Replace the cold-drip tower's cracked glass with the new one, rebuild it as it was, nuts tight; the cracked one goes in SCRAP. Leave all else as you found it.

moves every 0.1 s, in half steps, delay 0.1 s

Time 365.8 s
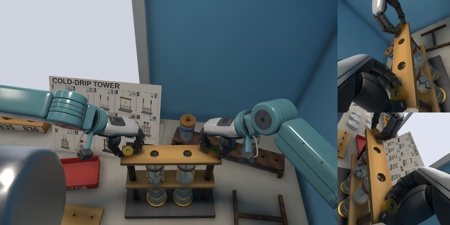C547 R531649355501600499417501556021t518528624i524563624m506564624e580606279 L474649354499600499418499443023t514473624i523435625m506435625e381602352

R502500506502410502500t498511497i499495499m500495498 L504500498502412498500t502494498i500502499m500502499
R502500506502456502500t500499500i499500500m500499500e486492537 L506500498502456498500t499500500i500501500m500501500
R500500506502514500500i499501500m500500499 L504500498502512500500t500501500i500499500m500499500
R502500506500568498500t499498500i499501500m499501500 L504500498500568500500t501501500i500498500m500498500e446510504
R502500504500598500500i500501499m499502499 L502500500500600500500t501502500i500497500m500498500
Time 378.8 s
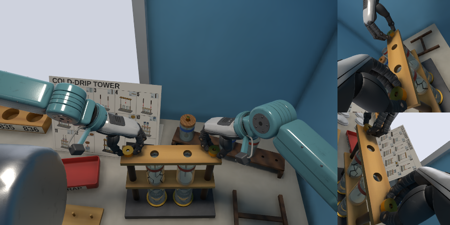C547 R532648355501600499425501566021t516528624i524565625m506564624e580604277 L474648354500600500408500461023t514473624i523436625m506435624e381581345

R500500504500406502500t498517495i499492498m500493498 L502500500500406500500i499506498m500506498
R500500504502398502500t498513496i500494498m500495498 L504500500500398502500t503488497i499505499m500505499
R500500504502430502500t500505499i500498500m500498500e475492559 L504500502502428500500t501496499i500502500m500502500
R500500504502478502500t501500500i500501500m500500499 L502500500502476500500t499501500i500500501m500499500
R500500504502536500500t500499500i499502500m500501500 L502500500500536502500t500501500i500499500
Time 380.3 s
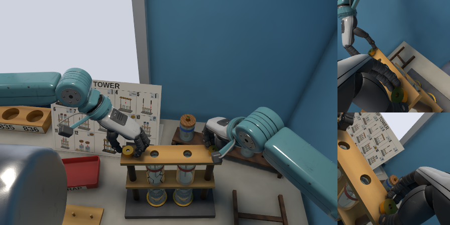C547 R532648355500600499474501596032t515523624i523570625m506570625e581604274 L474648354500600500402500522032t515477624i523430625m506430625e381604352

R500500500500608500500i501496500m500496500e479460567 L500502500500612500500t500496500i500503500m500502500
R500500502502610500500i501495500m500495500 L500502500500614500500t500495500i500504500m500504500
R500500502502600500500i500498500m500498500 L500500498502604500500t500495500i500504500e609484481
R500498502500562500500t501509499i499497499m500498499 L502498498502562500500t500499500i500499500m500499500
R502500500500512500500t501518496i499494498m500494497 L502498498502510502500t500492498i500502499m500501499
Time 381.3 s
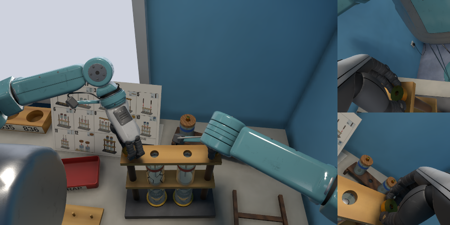C547 R531649355500600499524501597021t517527624i524563624m506563624e579599281 L474648354499600501426499567022t513472624i524435624m506436623e392609352

R502498504502402502500t499523493i498492498m500492497 L502498498500402498500
R502498504502408502500t499520494i499493499m500493498 L502498498500406498500t506477493i498510497m499507498e459430486
R502498504502412502500t498518495i499495499m500495498 L502498496500408498500t506480494i498508498m499505499
R502498504502414502500t497514497i499496499m500496499 L502500496500410498500t506484495i498506498m500503499
R502500504502412502500t497510497i499498499m500498499 L502500496502410498500t505487497i499505499m500502499e520474495
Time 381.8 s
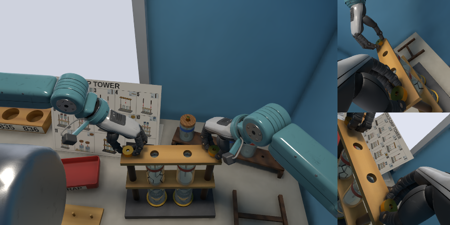C547 R531648355500600499441501581022t517527624i524564625m506564624e581604274 L474648354499600500401499484022t513472624i524436625m506436624e379595350

R502500504502408502500t496506498i500499499m500499499e484486555 L504500498502406500500t505490498i499504499m500501500
R502500504502402500500t496505499m500499500 L504500498500400498500t505489497i499506498m500503499e562484497
R502500504502396500500t497506499m500498500 L504500498502394498500t505487497m500504499
R500500504502422502500t500503500i499499500m500499500 L504500500502420500500t502494499i500502499m500502499
Rt502500500i499499500m500500499 L504498500502466500500t499500500i500500501m500499500
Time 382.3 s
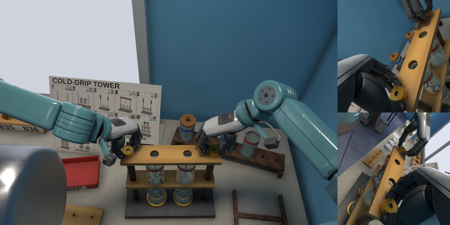C547 R531648355501600499400501501024t515527624i524566625m506565625e575601292 L474648354500600500456499410023t513473624i523435625m506435624e393588348

R502500502500526500500t501499500i499500500m500501500 L504498498502526500500t500501500i500498501
R502500502500576500500t501498500i500501500m500502500 L502500498500578500500t501501500i500498500m500498500e436518509
R502500502502596500500t500497500i500502500m500502500 L500500500500600500500t501502500i500497500m500498500
R500498502502596502500i500502500m500503500 L500500500500600498500t500503500i500497500m500497500
R500498500502592502500m500502500 L500500500500596498500e456522504
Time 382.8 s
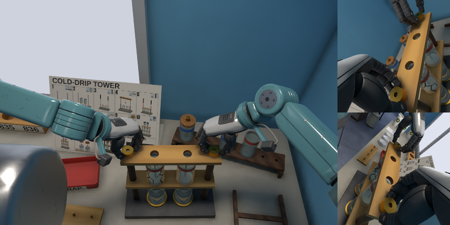C547 R532648355501600500407501537028t516525625i524568625m507567625e579602283 L474648354499600500426499432028t513475624i523433625m506433624e384591350

R500500500500588502500m500502500 L500500502500592498500t501502500
R500500500500586502500i500501500 L500498502502588500500i500499500
R500500500500588502500t499499500m500501500 L500502502502590500500t502500500m501499501e515574513
R500500502500592500500i500501500e498488504 L500502500500596500500i500499500
R500500502500598500500t499500500 L500502498500602500500
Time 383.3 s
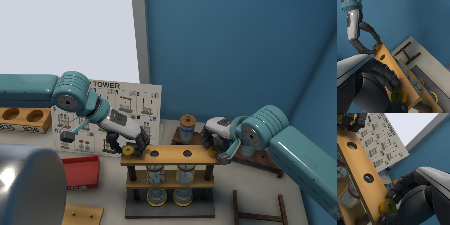C547 R532648355500600500462500593032t516523625i524570625m507570625e581604273 L474648354500600500400500509033t514478624i523430625m506430625e380603352

R500498502500606500500m500501501 L500500500500608500500
R502500500500610502500t500506500i500496500m500496501e471450573 L500500500500614500500t501495500i500505500m500505500
R502500502502610500500 L500500500502616500500e611494483
R502498502502590500500t500501500i500496500m500495500 L500500498502594500500t500498500e595476480
R500498502500548500500t501506499i500499500m500498499 L500500498502550502500t500495499i500501499m500501499
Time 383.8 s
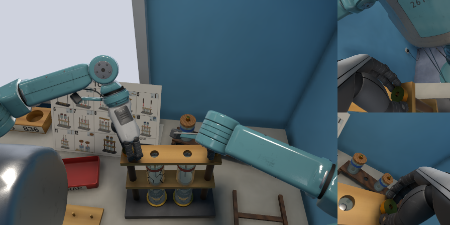C547 R532648355500600500553500585028t515524625i524568625m507567626e575594288 L474648354500600499453501588028t515476625i524433625m507433625e402611351

R500500502500516500500t502515496i499496499m500496498 L500500500502514502500t501486496i499504498m500504497
Rt503524493i499492498m499492496 Lt502477493i499508497m499508496
Rt504527491i499491497m499491496 Lt502475492i499509498m499508497
R502500502498478500500t504528491i499490497m499489496 L502500498502480502500t502475492i499510497m499509497e476490505
R502500502498436500500t504527491m500490496 L502500498502436502500
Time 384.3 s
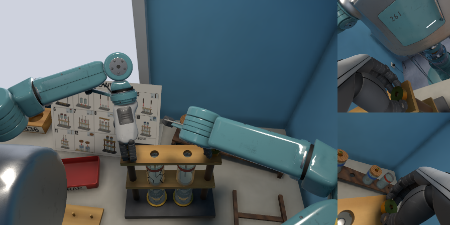C547 R532648355500600500570499571022t514527624i524564625m506564624e572591293 L474648354500600499473501596022t515473624i523436624m506436623e409609349

R502498502500402502500 L502500498502400500500e393488519
R502498502500390502500t502523493i499493498m500493497 L502500500502388500500
R502498504502390500500t500518495i499495499m500495498 L502500500500392500500t503477493i499508498m500507498e408462500
R502498504502396502500t499515496i499497499m500496499 L502498500500400498500t503478493m500506498
R502498504502402502500t499512497i499498499m500497499 L502498500500404498500t503479494i499507498
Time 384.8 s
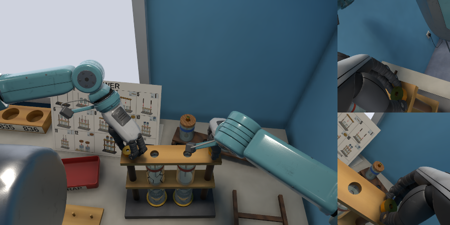C547 R531648355501600499498501600022t516527624i524564625m506564624e580601276 L474648354499600501412499547022t515473624i524437624m506437624e386603352

R502498504502410502500t498510498m500498500 L502500500498410498500t502482495i499506498m500505498e473420479
R502498504502416502500t498509498 L502500500498416498500t502484496i499505499m500504499
R502498504502420502500t498512497i500496499m500496499 L502500500500420500500t503485496
R502500504500418502500e490486542 L502500500500420500500t503486497i499505499e523450483
R500500504500416502500t498513497i499495499m500495498 L502500500500416500500t504487497i499505499m501504499e532486497
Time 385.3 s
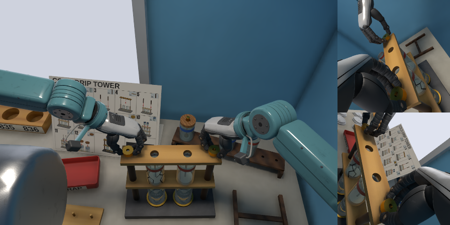C547 R531648355501600499427501568023t516527625i524565625m506564625e580604276 L474648354500600500405500470022t514473624i524436625m506436624e380584347

R500500504502410500500i499494499 L502500500500410500500t504489497
R500500504502398500500 L502500500500398502500t504490498i499504499m500504499
R500500502500408502500t498508498i500497499m500497499 L502500500502406502500t502494499i499503499m500503499
R500500504500448502500t500501500i500499500m500499500e478492545 L502500500502446500500t500499500i500501500m500501500
R500500504500500502500t500499500i500501500m500501500 L502500500502502500500t500501500i500499500m500499500
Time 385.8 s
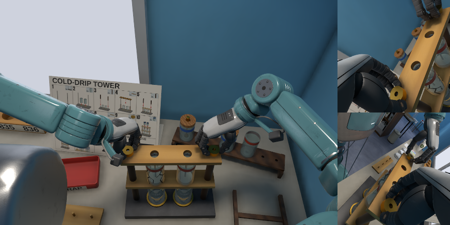C547 R532648355501600500400501493022t516528625i524565625m506565625e575601293 L474648354500600499457500410023t514473624i523435625m506435625e393578344

R500500502500556500500t500498500i500501500m500501500 L502500500500558502500t500501500m500499500e458514510
R502500502502588500500t500498500i500502500m500502500 L502502500500592502500t500502500i500498500m500498500
R502498500502592502500t500498500i500502500m500503500 L500500500500598500500t500502500i500497500m500498500e434520509
R500498500500588502500t500497500i499503500m500503500 L500500502500592500500t500503500i500497500m500497500
R500498502500584502500 L500498504500586500500m500497500
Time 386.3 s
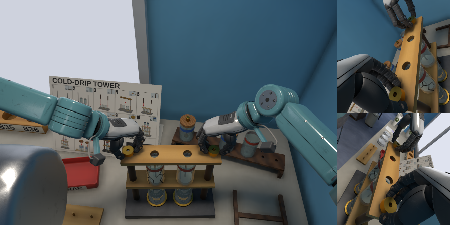C547 R532648355501600500407501537028t516525625i525568625m506567625e579602283 L474648354500600500420499440028t514475624i523433625m506432625e384582346

R500500502500580502500i500501500m500502500 L502500502500582498500i500499500m500499500
R500500500500578502500 L502500500500582498500t501501500i500499500e493596526
R500500500500584500500 L500500500502588500500t501500500e515622527
R500500500500590500500e498488498 L498502502502596502500
R500500502500596500500i500501500 L498502502500602502500
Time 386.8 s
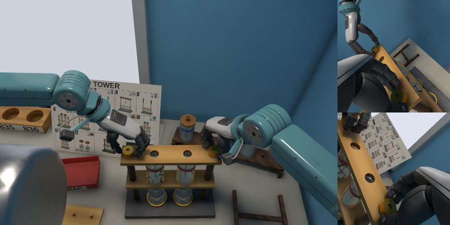C547 R532648355500600500457500590033t516522625i524570625m506570625e581604273 L475648354500600500401500513033t515478625i523430625m506430625e380602352

R502498502500600500500m501501500 L500500500500606500500
R500500502500604502500t500506499i500495500m501496500 L500502498500610500500t500494500i500505500m500504500
R500500502502608502500i500495500e466452582 L500502500502612500500
R500500500502586500500t500502500m500495500 L500500500502588500500t500498500i500502500m500502500e595484482
Rt501506499i499500500m499500500 L502498498502544500500t501494498i500500499m500501499
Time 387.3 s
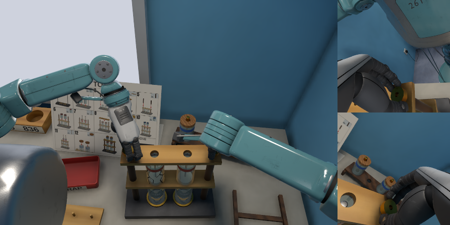C547 R532648355500600500546501589028t515524624i524567625m507567625e576595285 L474648354500600499454501589027t515475625i524433625m506433625e402611351

R500500502498488500500t502515496i499496498m499497498 L502500500502486502500t501485496i499504499m500504498
R500500502498436500500t503525492i498492497m499493496 L502500500502430502500t501475492i499509497m500509496
R502500502500404500500t503526491i499491497m500491496 L502500500502398502500t501475492i499509498e391496517
R504498502502394500500t502526492i499492498m500491497 L502498498502390500500t503474491i499510497m500509497
R504498504502396502500t501525492 L504498498502392500500t504475492
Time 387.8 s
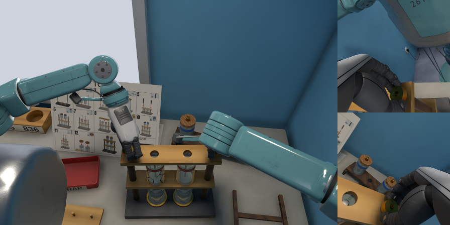C547 R531648355501600499517501599022t516528624i523564624m506564623e580600277 L474648354499600500428500569022t514472624i524436624m506435623e390609352

R502498504502400502500t500524492i499491498 L504498498500396498500t505475492e424454495
R502498504502404502500 L502498500500398498500
R502498504502408502500t500523492m500492497 L502498500500404498500t505477493i499508498m499507498
R502498506502414502500t499521493i499492497m500493497 L502498498502410498500t505480494i499507498m499506498
R502498506500414502500t499519494i499493498m500494498 L502500498502410498500t505484496i499505499m499505499e510452490
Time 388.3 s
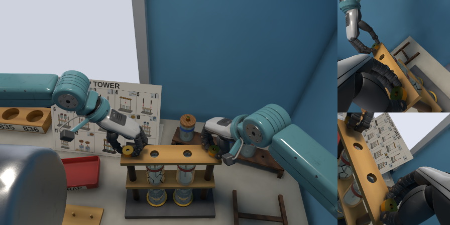C547 R531648355501600499441501581021t516528624i524564625m506564624e581604274 L474648354499600500400499494022t514472624i524436625m506436624e379598351

R502498506500408502500t499518495i499494498 L502500498500406500500t505486497i499505499m500504499e528488501
R500500506502404502500 L502500500500400500500t504488497i499504499m500503499
R500500504502398502500t498517495 L504500500502392498500t504490497i499503499m500503499
R500498504502406502500t498512497i499496499m500496499 L504500500504402498500t502494498i499502499m500502499e580468488
R500500504500444502500t500503500i500499500m500499500 L502500500502444500500t501498500i500501500m500501500
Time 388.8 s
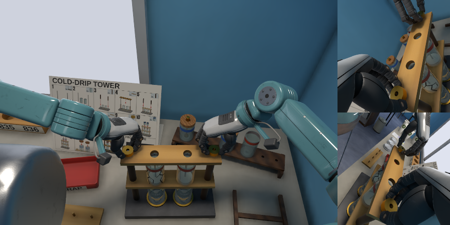C547 R532648355501600499401501510022t517528624i524565624m506565624e576602289 L474648354499600499442499419023t515472624i524435625m506435624e388591350

R500500504502496502500t500499500i500501500m500501500 L502498500502496500500t500500501i500499500m500499500
R500500504502552500500t500499500i500501500m500501500 L502500498500552500500t500501500i501498500
R500500504500588500500t500498500i500502500m500502500e527504429 L502500498500592500500t500501500i500498500m500498500
R500500502500596500500t500498500i500502500m500502500e516500453 L500500500500602500500t500502499i500497500m500498500e428524505
R500498500500594502500t500498500m500502500 L498500502502598498500t500503499i500497500m500496500e444518503
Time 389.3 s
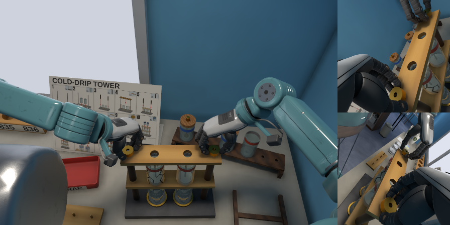C547 R532648356501600499404501529027t517525624i525568625m506567625e578602284 L474648354499600499426499432027t515475625i524433625m506433625e383593350

R500498500502590502500 L500500502500592498500t500503500m500497500
R500498498502586502500 L500500500500590500500t500502500m500499500
R500500500500586502500i500499500 L500500500500590500500e503568512
R500500502500590502500t500499500i499500500 L500500502500594500500i500499500
R500500502500594500500i499501500m500501500 L500502500500598500500m501500500
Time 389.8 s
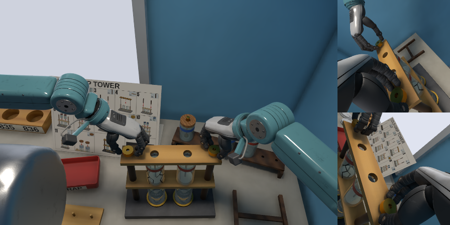C547 R532648355500600500447500585030t516524624i525569625m506569625e581603274 L474648354499600500400499501033t515478624i524430625m506430625e379602351

R502500500500598500500 L500500498502604500500t500499500
R502500502500602500500t499502500i500500501m500500501 L500500498502608500500
R500500502500606502500t499506500i500496501m500496501e475458571 L500500500500610500500t500495500i500503500m500504500
R500500502500606500500 L500502500500610500500e611484481
R502498502502574500500t500505499i500498499m500499499 L500500500500576500500t500501500i500503500
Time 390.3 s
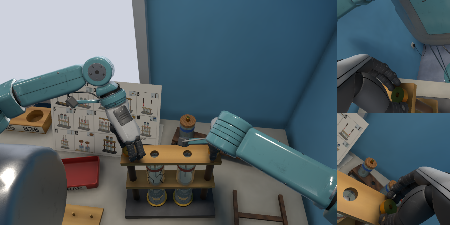C547 R532648355500600499534501594030t515524625i524569626m506569626e578598283 L474648354500600500442500581032t515477624i524430625m507431625e398612352

R502498502502532500500t502513497i499496498m500497498 L500498498502532500500t500499500m500499501
Rt502505500i500499500m500499500 L500500500502508502500t500494499m500501500
Rt502503499i500501500m500501500 Lt501484496i499504499m500505498
R500500504t502512497i500496499m500497499 Lt502475493i499509498m499510496
Rt503521493i499492497m500493497 Lt502474492i499509497m499509496
